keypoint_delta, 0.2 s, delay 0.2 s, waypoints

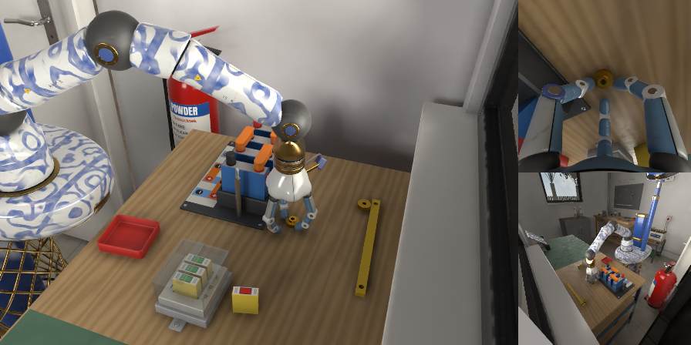R 59 675 712, 1 100 0, 18 0 -98, 34, tips 0 -25 147, 22 13 146, -21 12 147. Base. Camera 692, 0 61 80, 100 0 0

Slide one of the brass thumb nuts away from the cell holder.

R480500460t500501500i499499500m500500500 B500500500
